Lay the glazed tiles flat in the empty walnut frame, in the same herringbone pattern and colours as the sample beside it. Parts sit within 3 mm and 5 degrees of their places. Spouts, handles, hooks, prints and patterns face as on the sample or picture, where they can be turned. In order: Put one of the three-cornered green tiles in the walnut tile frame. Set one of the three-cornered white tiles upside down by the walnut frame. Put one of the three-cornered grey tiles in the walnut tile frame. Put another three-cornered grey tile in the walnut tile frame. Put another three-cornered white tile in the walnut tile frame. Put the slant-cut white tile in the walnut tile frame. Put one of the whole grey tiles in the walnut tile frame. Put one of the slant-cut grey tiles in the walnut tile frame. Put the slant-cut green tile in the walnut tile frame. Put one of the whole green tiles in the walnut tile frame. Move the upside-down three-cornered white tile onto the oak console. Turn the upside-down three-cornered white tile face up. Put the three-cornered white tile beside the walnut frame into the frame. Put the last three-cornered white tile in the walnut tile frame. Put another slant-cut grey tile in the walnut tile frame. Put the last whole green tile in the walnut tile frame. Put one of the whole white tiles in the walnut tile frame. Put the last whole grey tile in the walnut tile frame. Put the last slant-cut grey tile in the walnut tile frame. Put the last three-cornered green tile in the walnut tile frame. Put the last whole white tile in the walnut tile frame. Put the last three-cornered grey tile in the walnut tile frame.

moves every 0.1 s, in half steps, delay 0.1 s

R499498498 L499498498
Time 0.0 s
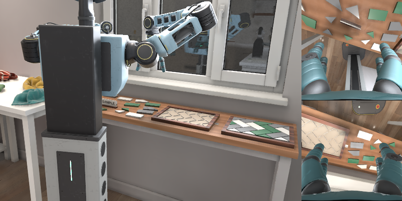C517 R504559590500600500401500513112t519434631i519566631m481566631r481434631e554495533 L442566630500600500599500487111t519566631i519434631m481434631r481566631e371521603

B500499497
B500496489
B500491479
R502500496 L502500496 B501486468
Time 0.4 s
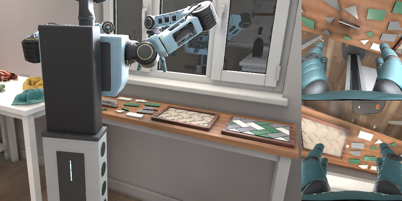C517 R507558588500600500401500516112t519434631i519566631m481566631r481434631e556495529 L446566630500600500599500484111t519566631i519434631m481434631r481566631e375521605

B501481457
B500477448
B500474440
B500472433
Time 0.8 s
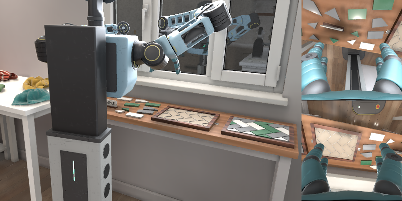C517 R527559576500600500405500530112t519434631i519566631m481566631r481434631e567495510 L473566626500600500595500470111t519566631i519434631m481434631r481566631e398521612

B500469427
B499467422
B499466419
B499466418
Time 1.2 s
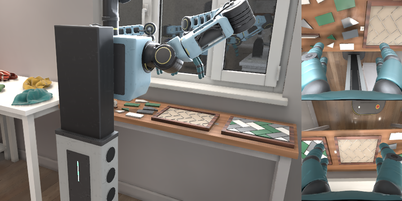C517 R552559551500600500414500551112t519434631i519566631m481566631r481434631e576495479 L511566612500600500586500449111t519566631i519434631m481434631r481566631e435521615

B500466419
B500466421
B500467424
B500469428
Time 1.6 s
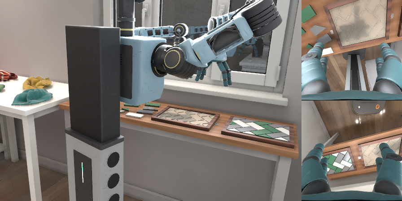C517 R573559521500600500428500569112t519434631i519566631m481566631r481434631e579495445 L547566590500600500572500431111t519566631i519434631m481434631r481566631e474521610

B500472434
B500476441
B500479450
B500483460
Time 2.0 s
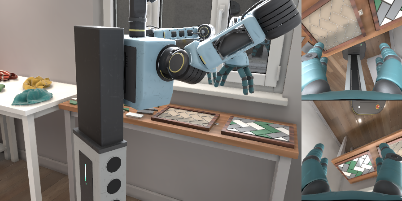C517 R583559492500600500442500582112t519434631i519566631m481566631r481434631e576495419 L571566565500600500558500418111t519566631i519434631m481434631r481566631e501521601

B500487470
B500492480
hold
hold
